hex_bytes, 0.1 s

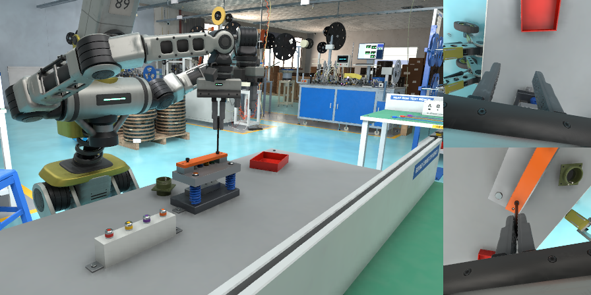R -6 152 876, 0 100 0, -100 0 -1, 5. L 78 121 1092, 0 100 0, 76 0 -65, 50. Base. Camera 1143, 1 24 97, 100 -2 0

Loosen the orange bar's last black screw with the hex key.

7F980C8007F680C54BFFF8008008008008008008C4800800800
